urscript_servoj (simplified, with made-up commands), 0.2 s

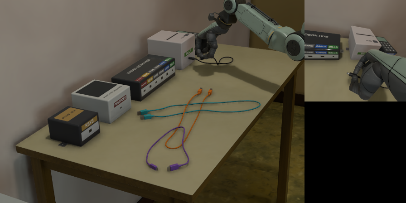R joints 63 29 81 10 -80 14, 449 -552 70, 21 24 -95, 36 -92 -16, 0, tips 23 42 129, 26 65 131, 8 54 76, -14 52 68. Torso joints 640. Base. Camera 941 1376 805, -12 -90 -42, -99 16 -5
servoj([1.0927, 0.5078, 1.4186, 0.1795, -1.4018, 0.2382])
rq_move(255)
set_thumb([0.023, 0.042, 0.129])
set_index([0.026, 0.065, 0.131])
set_middle([0.008, 0.054, 0.076])
set_ring([-0.014, 0.052, 0.068])
set_torso([0.640])
set_base([0.000, 0.000, 0.0000])

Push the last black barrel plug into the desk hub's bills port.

servoj([1.0295, 0.4994, 1.4403, 0.0414, -1.3849, 0.4371])
set_thumb([0.024, 0.051, 0.124])
set_index([0.027, 0.056, 0.127])
